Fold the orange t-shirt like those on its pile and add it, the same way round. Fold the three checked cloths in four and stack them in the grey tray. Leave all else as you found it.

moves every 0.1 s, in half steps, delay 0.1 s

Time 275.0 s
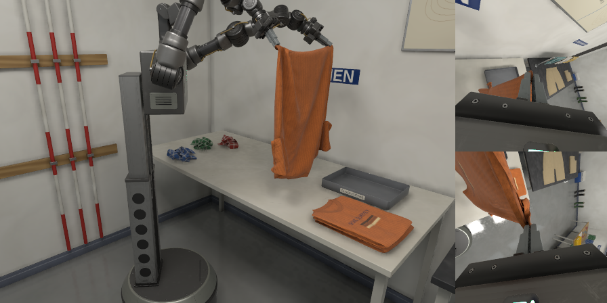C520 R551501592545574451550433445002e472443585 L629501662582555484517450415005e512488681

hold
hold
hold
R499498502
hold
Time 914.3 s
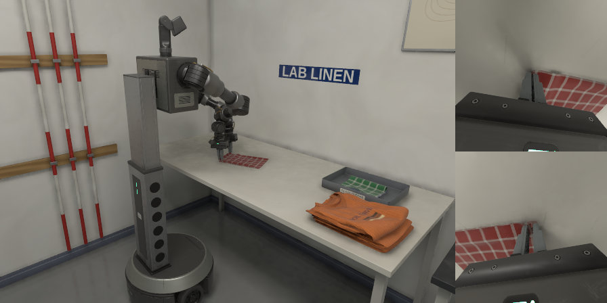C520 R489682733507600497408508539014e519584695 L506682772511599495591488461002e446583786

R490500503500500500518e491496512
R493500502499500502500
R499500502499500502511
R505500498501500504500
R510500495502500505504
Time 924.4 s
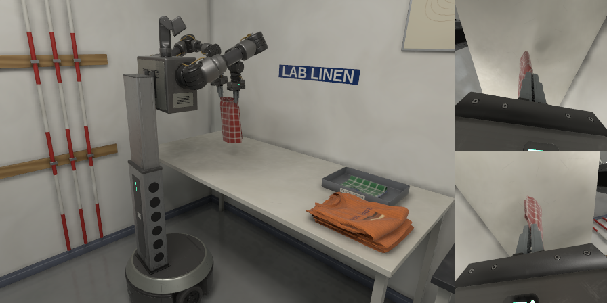C520 R515586734503599511419509441004e537500673 L490584768512599499581491559002e436499805

L501500498 B500500451
B500500445
R501498496 B500500440
L501498498 B500500434
L501498498 B500500428
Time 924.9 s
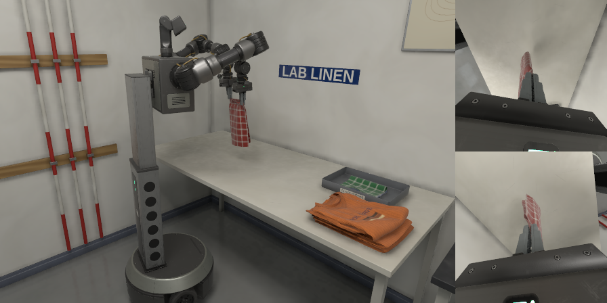C520 R524586714505599510410509456004e535500650 L506584752511599497590491544002e459499797

B500500423
R499500497500502500500 B500500420
R499500497 L499500497 B500500417
L499500497500502500500 B500500415
B500500412
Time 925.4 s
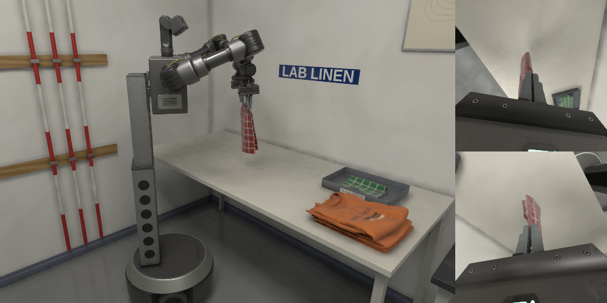C520 R531586681507599509402508483004e524500617 L524584722510599494598491518002e491499779

B500500411
B500500411
B500500409
B500500411
B500500411
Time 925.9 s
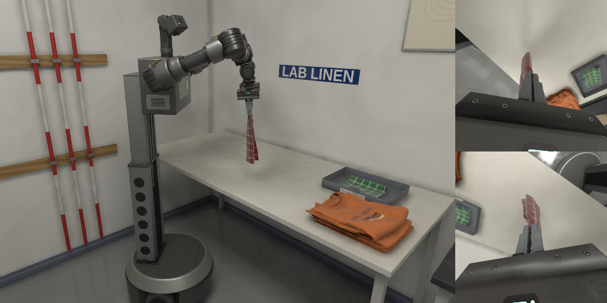C520 R527586639510599506402508517004e495500577 L534584679507599491598491483002e525500741

B500500414
B500500416
B500500419
B500500423
B500500428
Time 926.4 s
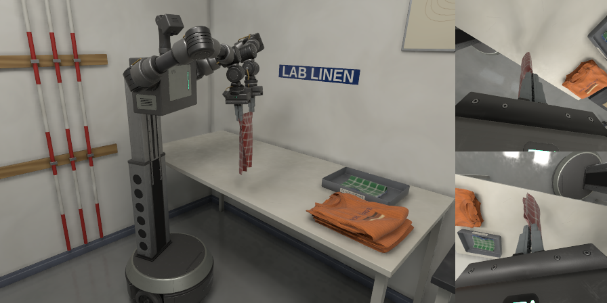C520 R513586608511599503410508543004e470500559 L531584645505599490590491457002e537500711

B500500433
B500500438
B500500444
B500500450
R501500503 L501500503 B500500456
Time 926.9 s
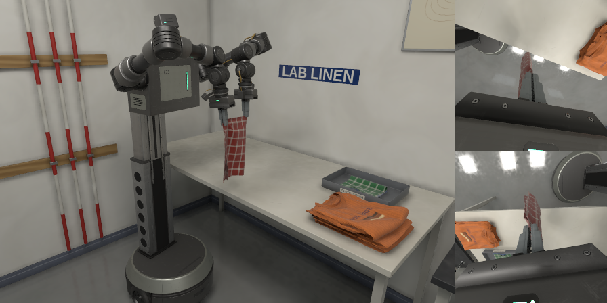C520 R493586584511599500424509564004e437500547 L520584615502599489576491436002e543500675

B500500463
B500500470
R501498503 L501500504 B500500478
B500500486
R503498503 L502498505500498500500 B500500493
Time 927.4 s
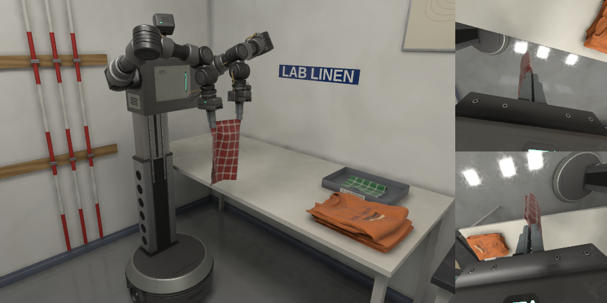C520 R484586575511599499431509572004e426500545 L513584604501599489569491428002e543500663

B502500498
B507500500
B513500501
B519500501
B525500501
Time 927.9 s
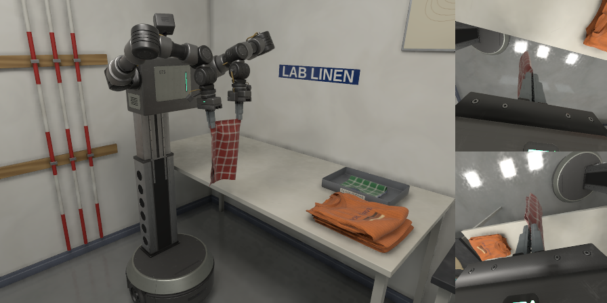C520 R484586573511599498432509573004e426500543 L514583602501599488569491428002e544499660

B531500500
B536500500
B542500500
B547500500
B551500500
